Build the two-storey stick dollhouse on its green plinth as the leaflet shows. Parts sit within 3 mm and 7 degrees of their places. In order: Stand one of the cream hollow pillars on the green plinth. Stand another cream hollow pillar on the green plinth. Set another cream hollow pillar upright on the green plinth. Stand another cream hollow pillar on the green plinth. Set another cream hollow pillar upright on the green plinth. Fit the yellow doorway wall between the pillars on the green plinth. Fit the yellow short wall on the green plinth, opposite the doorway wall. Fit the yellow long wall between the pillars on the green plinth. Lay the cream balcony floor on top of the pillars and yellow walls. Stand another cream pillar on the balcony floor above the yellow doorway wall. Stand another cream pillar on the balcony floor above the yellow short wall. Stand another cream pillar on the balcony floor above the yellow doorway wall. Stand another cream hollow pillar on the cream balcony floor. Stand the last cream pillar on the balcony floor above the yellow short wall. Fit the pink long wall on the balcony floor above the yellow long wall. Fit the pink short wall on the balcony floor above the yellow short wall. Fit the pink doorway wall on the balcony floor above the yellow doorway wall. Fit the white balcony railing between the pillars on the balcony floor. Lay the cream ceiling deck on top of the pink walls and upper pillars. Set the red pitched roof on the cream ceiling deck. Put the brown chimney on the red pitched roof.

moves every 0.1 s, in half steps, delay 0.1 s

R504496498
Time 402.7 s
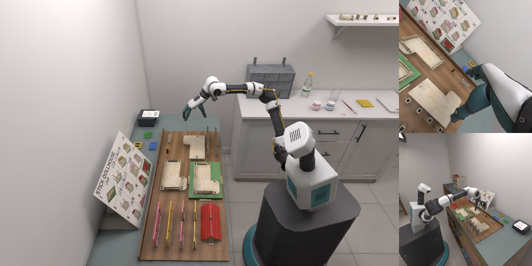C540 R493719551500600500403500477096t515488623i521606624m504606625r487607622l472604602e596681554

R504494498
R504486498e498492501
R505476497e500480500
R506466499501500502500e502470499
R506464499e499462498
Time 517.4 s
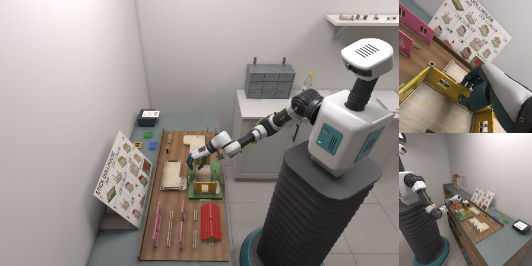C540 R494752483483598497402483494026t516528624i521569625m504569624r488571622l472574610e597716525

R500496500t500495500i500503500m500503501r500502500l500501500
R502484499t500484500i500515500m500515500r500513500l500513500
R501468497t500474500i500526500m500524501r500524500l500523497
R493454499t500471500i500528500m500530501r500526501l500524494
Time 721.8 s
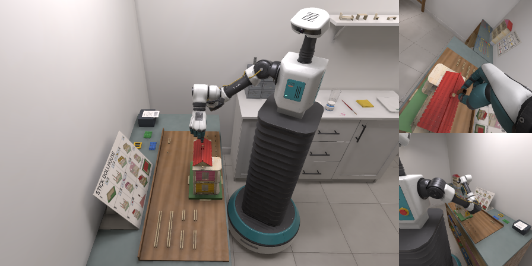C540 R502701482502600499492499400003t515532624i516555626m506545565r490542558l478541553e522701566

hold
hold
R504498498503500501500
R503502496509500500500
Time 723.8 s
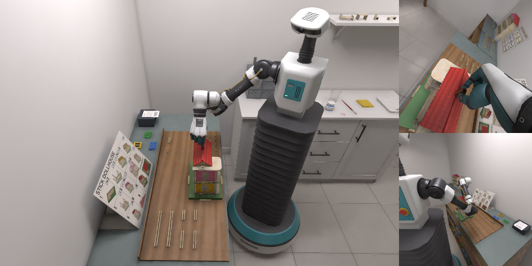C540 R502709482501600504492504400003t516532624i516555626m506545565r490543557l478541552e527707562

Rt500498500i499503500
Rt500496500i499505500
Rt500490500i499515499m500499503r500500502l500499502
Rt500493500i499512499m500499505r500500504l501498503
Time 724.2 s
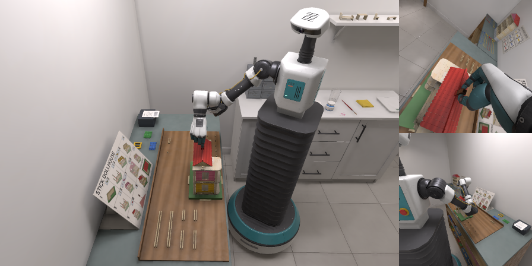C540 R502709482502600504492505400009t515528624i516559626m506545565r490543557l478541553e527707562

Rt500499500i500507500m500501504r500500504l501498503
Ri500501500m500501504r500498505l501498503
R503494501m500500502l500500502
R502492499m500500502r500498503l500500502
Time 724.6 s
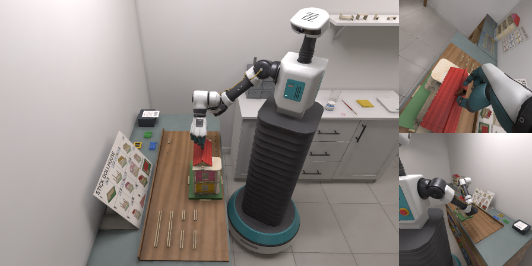C540 R502709482502600504492504400017t516525624i515569625m506544571r490541563l479538557e527707562

R502484499m500500502r500500502
R504472498l500500502
R502456499m500500502r500500501
R496446497
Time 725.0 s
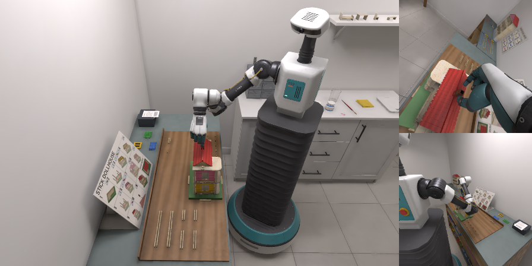C540 R502705482501600504492504400016t516525624i515569625m506544573r490540566l478538559e526706561

R481444493m500499501
R466450489
R444462484
R426474479
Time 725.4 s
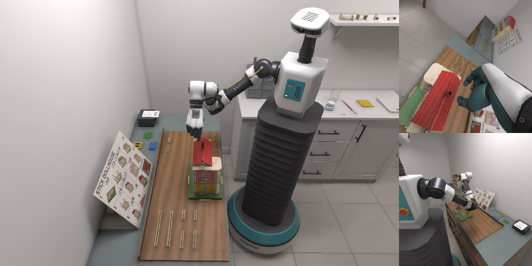C540 R497695480501600504492504400016t516525624i515569625m507543574r490540566l478539559e521700556

R425486478
R432492481
R452496487
R470496492
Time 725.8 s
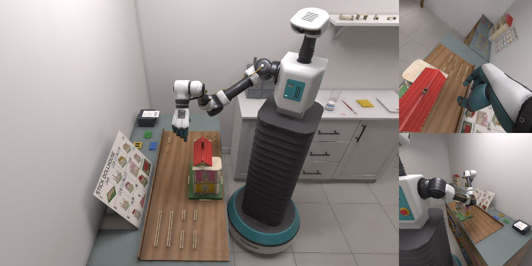C540 R481693476502600505492505400016t516525624i515569625m507543574r490540566l478539559e519695546

R488496497
hold
hold
hold
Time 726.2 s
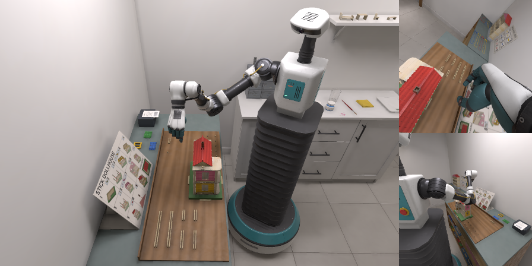C540 R478693476502600504492505400016t516525624i515569625m507543574r490540566l478539559e518693543

hold
hold
hold
hold
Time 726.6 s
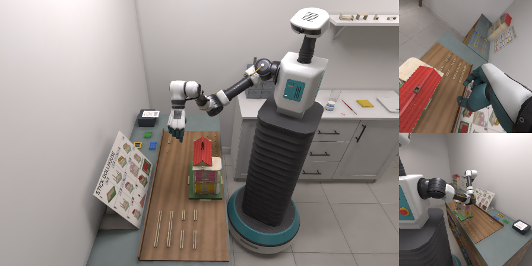C540 R478693476501600504492504400016t516525624i515569625m507543574r490540566l478539559e518693543

hold
hold
hold
hold
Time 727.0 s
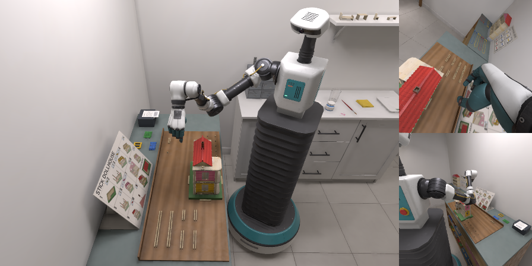C540 R478693476501600504492504400016t516525624i515569625m507543574r490540566l478539559e518693543

done
